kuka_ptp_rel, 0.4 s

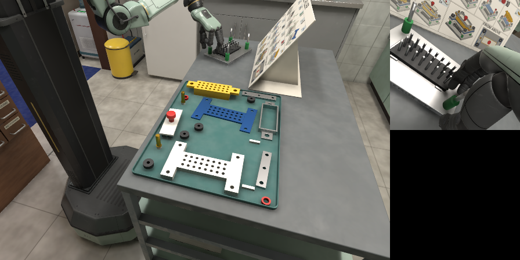R joints -63 14 92 -37 -98 75, 418 399 925, 0 1 -100, 94 -35 0, 47, tips 20 24 149, 31 89 150, 9 90 150, -13 49 78. Torso joints 768. Camera 703 -604 1370, -24 70 -68, 94 34 1

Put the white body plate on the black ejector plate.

GRIP(65.5)
SET_thumb({thumb_x -0.1, thumb_y -4.8, thumb_z 0.0})
SET_index({index_x 0.0, index_y 5.2, index_z 0.0})
SET_middle({middle_x 0.0, middle_y 4.5, middle_z 0.1})
SET_ring({ring_x 0.0, ring_y -0.3, ring_z 1.6})
